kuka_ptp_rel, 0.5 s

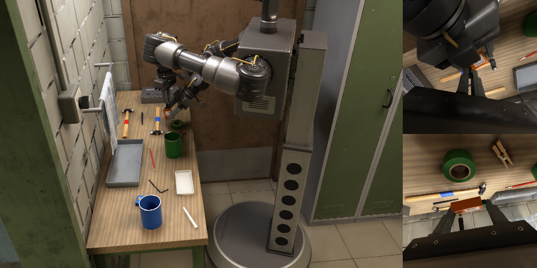R joints 54 29 -80 125 -54 -67 118, 481 -59 85, 64 36 -68, -49 87 0, 69. L joints 97 -13 -106 75 -74 11 163, 495 -78 141, 0 -1 -100, 26 96 0, 7. Torso joints 757. Base. Camera -58 1333 971, 22 -80 -56, -97 -26 -1

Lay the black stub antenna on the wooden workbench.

R: GRIP(59.0)
L: PTP_REL {A1 0.53, A2 0.17, A3 0.43, A4 0.20, A5 -0.42, A6 0.36, A7 -0.01}
L: GRIP(0.0)
